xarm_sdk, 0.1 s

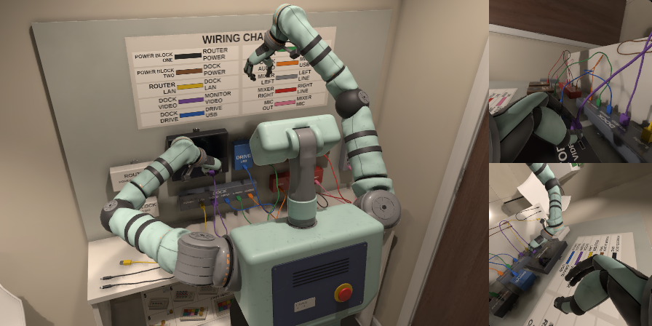R 525 -81 620, 45 -30 -84, 28 94 -19, 31, tips 13 17 105, 17 61 105, 4 61 105. L 587 73 261, 60 -8 -80, 16 99 1, 7, tips 13 -26 104, 13 -54 105, 5 -37 53. Base. Camera -510 346 921, 82 -30 -48, -34 -94 1
right.set_servo_cartesian([525.0, -80.8, 620.3, -167.6, 30.5, 170.1])
right.set_gripper_position(324)
right.move_thumb(12.8, 17.4, 104.7)
right.move_index(17.4, 60.8, 105.4)
right.move_middle(3.6, 60.7, 105.0)
left.set_servo_cartesian([587.3, 73.3, 260.9, 179.0, 37.3, 170.3])
left.set_gripper_position(77)
left.move_thumb(12.6, -26.0, 104.4)
left.move_index(13.1, -54.3, 105.3)
left.move_middle(5.2, -37.4, 52.8)
base.move(0.0, 0.0, 0.0)

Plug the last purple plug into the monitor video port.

right.move_thumb(13.0, 16.8, 104.0)
right.move_index(17.5, 61.2, 105.8)
left.set_servo_cartesian([593.7, 73.8, 251.1, 176.9, 36.8, 168.0])
left.set_gripper_position(0)
left.move_thumb(13.7, -39.7, 100.4)
left.move_index(15.0, -40.3, 101.3)
left.move_middle(5.2, -37.4, 52.9)
